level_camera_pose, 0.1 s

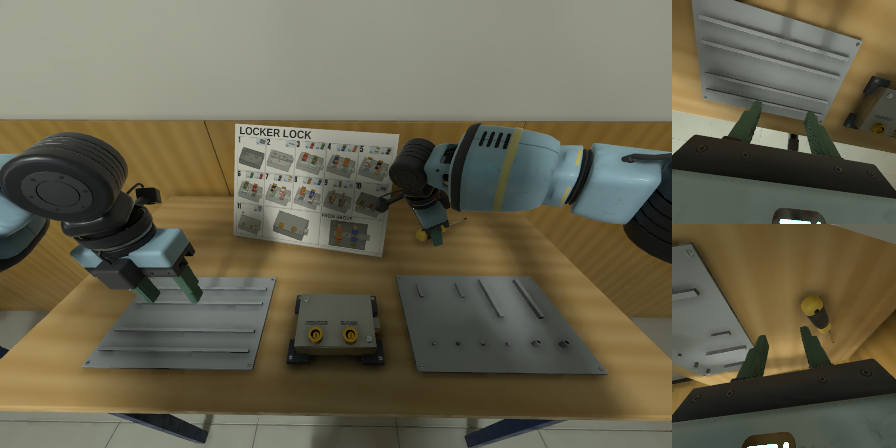R 232 363 400, 45 89 11, -11 -7 99, 46. L -261 316 202, 0 100 0, 100 0 0, 60. Base. Head 0 40. Camera 441, 0 64 77, 100 0 0
R558591350545589511489493599046 L435579301500600500600500500060 B500500500 E500500

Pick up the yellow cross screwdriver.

R562592362544586525462493592046
